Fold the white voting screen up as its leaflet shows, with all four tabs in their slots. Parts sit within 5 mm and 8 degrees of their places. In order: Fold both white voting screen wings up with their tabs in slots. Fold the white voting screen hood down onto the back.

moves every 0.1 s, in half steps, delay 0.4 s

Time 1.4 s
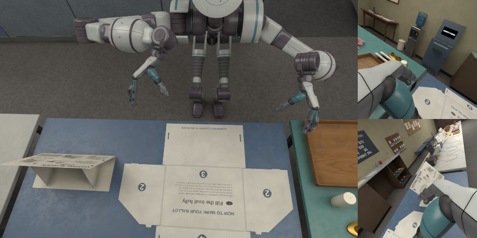C561 R454705390520557421402515486119t521486652i530630654m506630655e373696487 L603735374440564452434494575119t521513652i530370654m506370654e684776478

hold
Li499500500m500502500
Li497500500m500524498
Li494500500m500554482
Li493500499m502566454
Lm503546449
Lm502519464
Lm501505486
Lm500502492
Lm500500495
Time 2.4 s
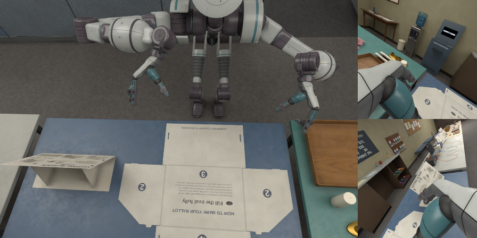C561 R453705390520557421402515486119t521486652i530630654m506630655e373696487 L603735374440564452434494575086t521514652i522374654m508441612e684776478

Ri499500500m500498500 Lm500500496
Ri497500500m500476498
Ri494500500m501446482
Ri493500499m502434454
Rm502453449
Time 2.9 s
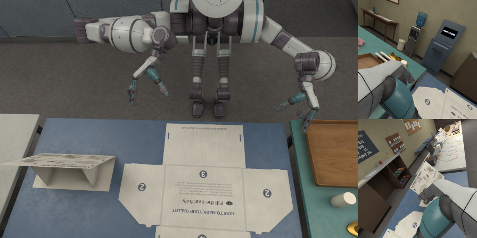C561 R453705390520557421402515486119t521486652i530630654m506630654e373696487 L603735374440564452434494575083t521514652i522374654m508446594e684776478

Rm502481464
Rm501495486
Rm500499492
hold
Rm500500496 B495498499
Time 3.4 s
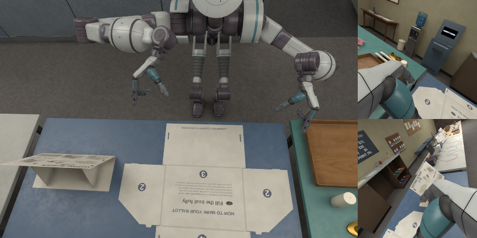C561 R453705390520557421402515486084t521486652i522626654m508555601e373696487 L603735374440564452434494575083t521514652i522374654m508446593e684776478

B484492497
B470484494
B460478492
B456477491
B459479491
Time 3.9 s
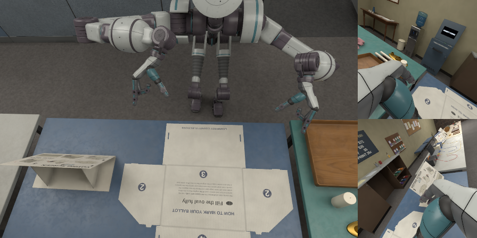C561 R453706392520558421402515487083t521486652i522625654m508554593e371696491 L601737376440564452434494575083t521514652i522374654m508446593e683776480

B469484493
B485492497
hold
hold
hold
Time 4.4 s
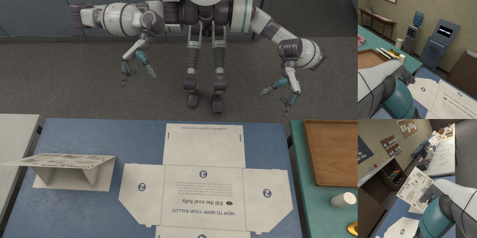C561 R437705419517557420402515490083t521486652i522625654m508554593e360696517 L586734398439564453436495577083t521514652i522374654m508446593e672776497

hold
hold
hold
hold
hold
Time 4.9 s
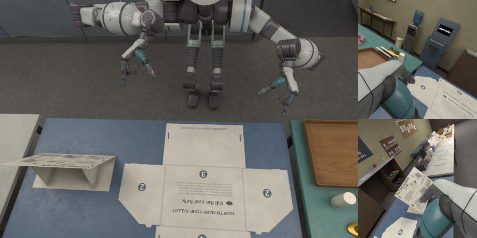C561 R438705417517558420402515490083t521486652i522625654m508554593e360696518 L586736397439564454436494577083t521514652i522374654m508446593e671776497

hold
hold
R500500500
R502504497501498498500
R506506492502498494500
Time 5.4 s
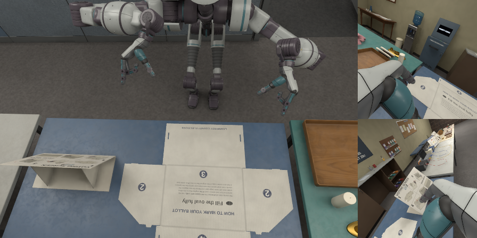C561 R438705418517557420402515490083t521486652i522625654m508554593e360696518 L586735397439564454436494577083t521514652i522374654m508446593e671776498

R511510488502498491500
R516514485502496487500
R520518480503494482500
R524518475504492478500
R527522473505490476500
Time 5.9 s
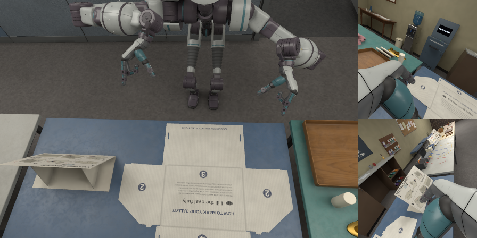C561 R439706417520557421402519489083t521486652i522625654m508554593e360697517 L586735397439564454436494577083t521514652i522374654m508446593e671776498

R533524469506490472500
R538524469507492468500e501512488
R541524465506492462500e504512488
R545524463507492458500e500516490
R546522462507492453500
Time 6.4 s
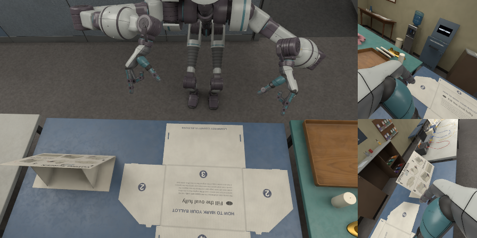C561 R447712410537555425409539483083t521486652i522625654m508554593e360701514 L586735397439564454436495577083t521514652i522374654m508446593e671776498

R549516461508494449500
R548512459508496446500
R546506455509496442500e501530486
R543500452508500436500e502528487
R538492449509502432500
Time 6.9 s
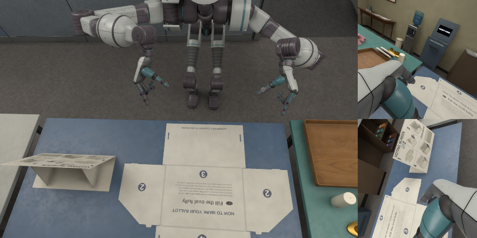C561 R461717401561541432433572483083t521486652i522625654m508554593e361705510 L586735397439564454436495577083t521514652i522374654m508446593e671776498

R529486444510506430500
R517478438509508427500e501542486
R504476431510512423500e502540487
R486472425511516421500e504546485
R467472421510520420500e502544491
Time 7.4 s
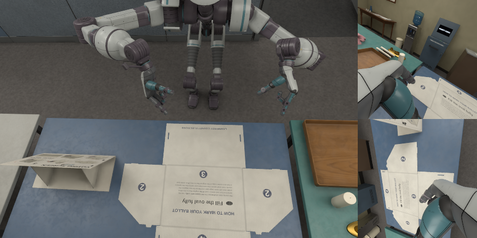C561 R472715387574506433484598492083t521486652i522625654m508554593e362714505 L586735397439564454436494577083t521514652i522374654m508446593e671776497

R449480415511524418500e504552488
R430482410510526416500e504552491
R412492410510530416500
R398500412509534417500
R395516420511534418500
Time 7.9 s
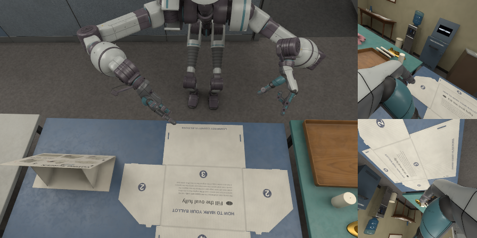C561 R467706366551468421553585500083t521486652i522625654m508554593e364725500 L586735397439564454436495577083t521514652i522374654m508446593e671776498

R407522428510532416500
R428528439510528416500
R452532447512526417500e525552469
R465536449513524415500e533550459
R462544444516526408500e540546453
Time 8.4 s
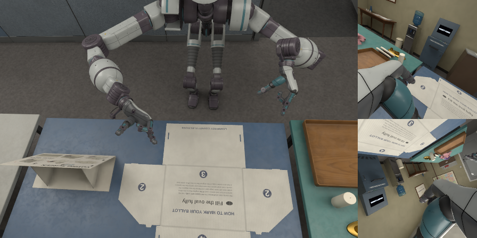C561 R440706343496460409596525485083t521486652i522625654m508554593e366739497 L586735397439564454436495577083t521514652i522374654m508446593e671776498

R444546431516528398500e551542445
R428554422518530392500e557534440
R423556423514530394500e559526441
R429562432509530397500e559518441
R437568441507532400500e559512444
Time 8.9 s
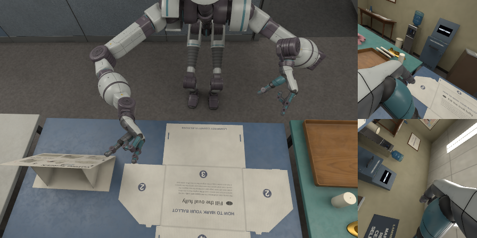C561 R425718327455498411578451462083t521486652i522625654m508554593e376750486 L586735397439564454436495577083t521514652i522374654m508446593e671776498

R449576452506534405500e561514448
R461582461504536411500e560514453
R470588470504536418500e558512456
R478590479504538424500e557510460
R488590486505538429500e555508463
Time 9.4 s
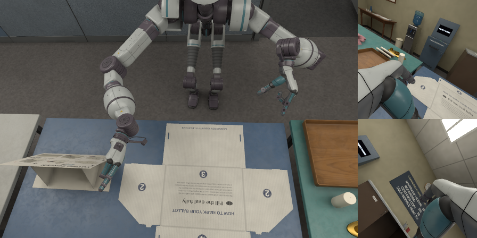C561 R407738309458553427496418443083t521486652i522625654m508554593e391755471 L586735397439564454436495577083t521514652i522374654m508446593e671776498

R498588493503538435500e552508467
R504586498506538442500e551506471
R510582503507536448500e549504471
R514576508507534453500e544504475
R516570509507532460500e541502478
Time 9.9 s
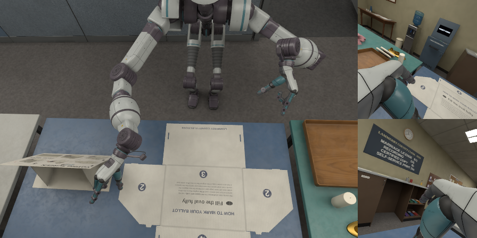C561 R402764305483578440429448453083t521486652i522625654m508554593e405758462 L586735397439564454436494577083t521514652i522374654m508446593e671776498

R517562510506530465500e537500480
R517554510507526470500e534498485
R516546512508522476500e530500487
R516538512507518480500e524500488
R513532510506514485500e519500492
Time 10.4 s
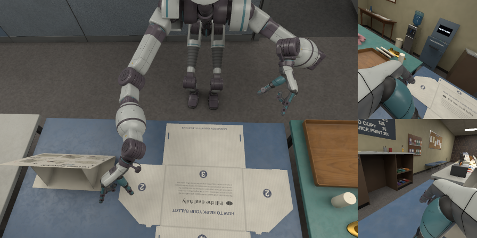C561 R407784307501584446404487477083t521486652i522625654m508554593e416760456 L586735397439564454436495577083t521514652i522374654m508446593e671776498

R508520506503510490500
R505512504502506494500
R503506502
hold
hold
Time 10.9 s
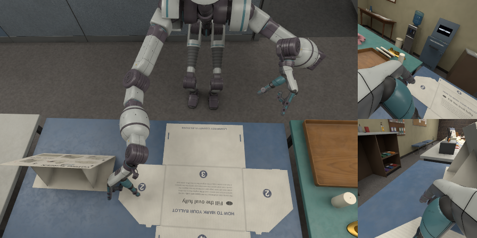C561 R410794309508586450400505492083t521486652i522625654m508554593e421760454 L586735397439564454436494577083t521514652i522374654m508446593e671776498

Rt500501500i499499500 L492518487503496500500t500499500i499501500
Rt500504501i500495500 L483538472507490498500t500496501i500505500
Rt500507501i500493500 L473558455510484497500t500493501i500507500
Rt500509501i500493499 L469572442512480497500t500491501i500507499
Rt500510501i500494499 L465582437514478495500t500490501i500506499
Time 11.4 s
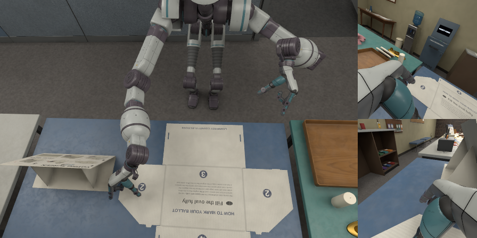C561 R411794310509586450400506493082t521487652i522624654m508554593e422760454 L586737396439564454435494576082t521513652i522376654m508446593e671776497

Rt500510500i500493499 L462582437514478495500t500490500i500507499
Rt500511500i500492500 L462582437514478495500t500489500i500508500
Rt500511500i500490496 L464582438515478494500t500489500i500510496
Rt500509498i501490490 L464584438513478492500t500491498i501510490
Rt501510492i502490485 L463582435512478494500t501491492i502510485e430522450
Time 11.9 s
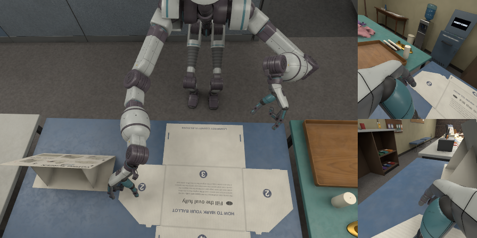C561 R411795310509586450400506493062t522500654i522611655m508554593e422760454 L578756381450572452423488563062t522500654i522388655m508446593e658784483

Rt502510485i502493487 L463584435514476495500t502490485i502507487e429520452
Rt502510482i501497492 L464580438514478495500t502490482i501503492e426518455
Rt501505490i501498496 L468572446511480496500t501495490i501502496e433516463
Rt500502498i500499500 L473560455509484494500t500498497i500501499
Rt500504500i501495499m500500498 L481544466507488498500t500495500i501505499m500500498
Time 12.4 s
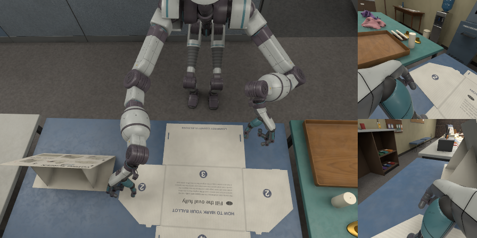C561 R411795310509586450400506493035t523518645i524594640m508554593e422760454 L569778364463580453412485545036t523482645i524406640m508446593e639791469

Rt500501498i500499499m501500500 L486530475504492498500t500499499i500499500m500499500
Rt500502500i500498499m500500499 L494516488501494498500t500497500i500503499m500500499
Rt500499498i500502499m500500501 L497506498t500501498i500498499m500500501
L502500501500500500500
hold
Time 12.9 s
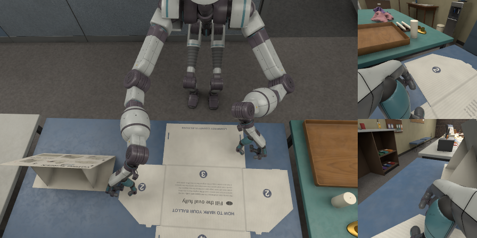C561 R411795310509586450400506493026t524525635i525590636m509554592e422760454 L562793353471585456406485532026t524475635i525410636m508446592e625794461

L498504499
L492522491
L486540485
L488550486e494512505
L490550490500502500500
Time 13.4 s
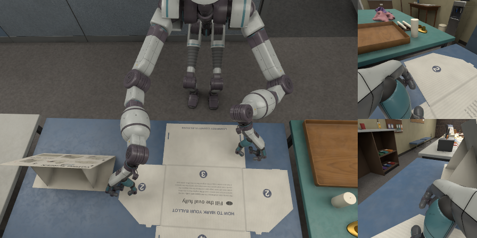C561 R411795310509586450400506493028t524524633i525591635m509554593e422760454 L562794353472585456406485531028t524475633i525408635m508446593e624794461

L497542498
L499530502
L500516503
hold
hold
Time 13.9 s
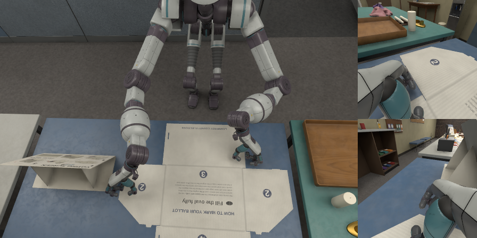C561 R411795310509586450400506493028t524524633i525591635m509554593e422760454 L559806350472586457406485532028t524475633i525408635m508446593e622797462

Li499500501
L498504499
L498510499
L498516499
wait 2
Li499499502
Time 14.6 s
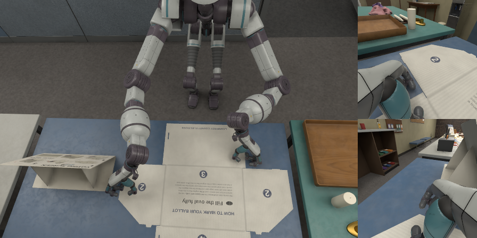C561 R411794310509586450400506493028t524524633i525591635m509554593e422760454 L560807350472585456406486532028t524475633i525408635m508446593e623798463

L497514500
L496514499
L486508489i498498502
L473504480
L461504479i499498502
L456506482e466496479
L453506483e464496481
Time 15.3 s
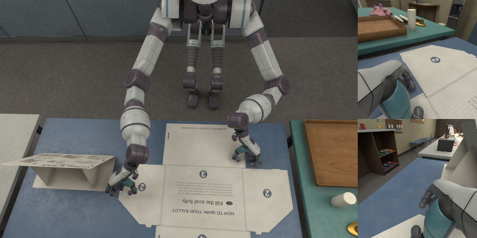C561 R411794310509586450400506493028t524524633i525591635m509554593e422760454 L560807350473585456406487532028t524475633i525409634m508446593e622798463

L458506486e466498485
L484502495i499501501e488500496
L513496502e512500504
R497500500 L533486499i499501500e524494505
R493498500 L543474492e528486503
